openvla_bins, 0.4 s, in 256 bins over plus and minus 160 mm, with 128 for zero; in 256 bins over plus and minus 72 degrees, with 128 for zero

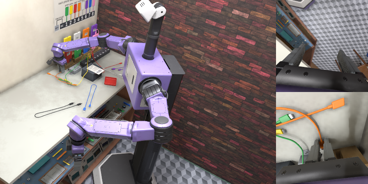R -581 -163 2057, -7 68 73, -83 -44 34, 15. L -280 303 1225, -18 78 59, 24 62 -75, 94. Base. Camera 1215, 18 -78 -59

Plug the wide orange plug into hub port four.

114 125 98 128 126 133 0 128 128 128 128 128 128 255 128 128 128
